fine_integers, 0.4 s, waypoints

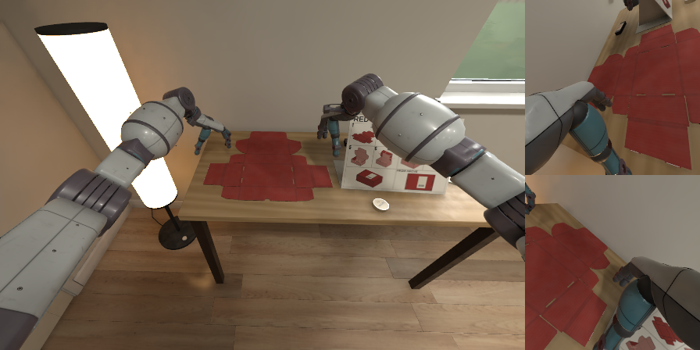R 889 -259 956, -9 -5 -100, 99 12 -9, 119, tips 22 -23 147, 30 127 154, 6 128 154. L 968 217 877, -4 11 -99, -58 80 11, 119, tips 21 23 147, 30 -128 154, 6 -128 154. Base. Head 0 43. Camera 215 0 1412, 73 0 -68, 0 -100 0
88948,-25918,95641,-20558,-23252,1418,11900,2176,-2255,14704,2984,12739,15401,579,12763,15429,96827,21735,87715,-9661,29824,1862,11900,2116,2270,14726,2982,-12805,15403,584,-12836,15436,0,0,0,0,7506

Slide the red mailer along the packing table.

94646,-25062,87928,-20033,-23707,1840,9894,2157,-626,15317,2976,11173,15439,582,10942,15414,98320,21165,83408,-9016,29890,1944,9958,2097,657,15310,2975,-11112,15481,588,-11019,15448,2,-2,2,7,7516
